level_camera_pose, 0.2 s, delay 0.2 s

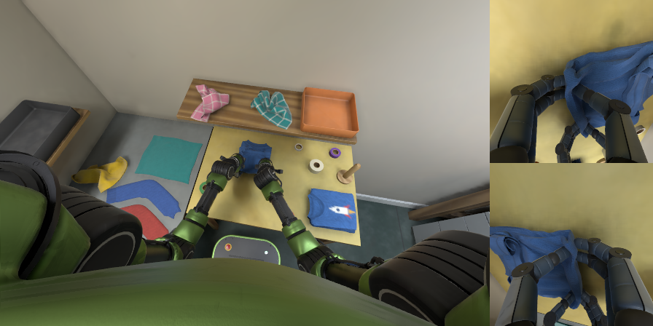R 92 891 401, 0 97 23, -15 22 -96, 4, tips 0 -9 139, 12 12 143, -12 11 143. L -23 889 420, 15 97 17, 46 -22 86, 5, tips 0 9 140, 12 -12 143, -12 -12 143. Base. Camera 911, 0 89 46, 100 0 0
R523723350500597523485522404004t500500500i500500500m500500500 L494722355515597517546478586005t500500500i500500500m500500500 B500500500

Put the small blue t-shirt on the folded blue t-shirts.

R523723352500597523485522404000t500503501i500495500m500496500 L495723356515597517546478586000t500495499i500507499m500507499
